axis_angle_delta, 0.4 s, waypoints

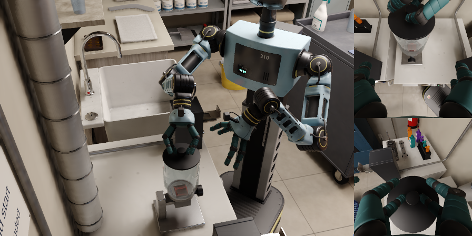R 659 -7 338, 63 39 -68, 52 -85 0, 52, tips 19 -34 131, 19 34 131, -19 19 129, -19 -21 129. L 545 83 306, 43 -42 -80, -70 -72 0, 112, tips 18 85 119, 19 -83 120, -19 -85 119, -19 85 119. Base. Camera 1352 456 1131, -65 -44 -62, -56 83 -1

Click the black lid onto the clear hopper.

right position: -3.2 -1.9 3.9; rotation: 0.50 -0.65 -0.58 0.1; gripper: 6.3; thumb: 0.0 -0.6 0.0; index: 0.0 0.6 0.0; middle: 0.0 1.1 0.1; ring: 0.0 -1.2 0.1
left position: 0.0 0.0 0.0; index: 0.0 -0.1 -0.1; middle: 0.0 0.1 0.0; ring: 0.0 0.0 0.0
base: 0.0 0.0 0.0
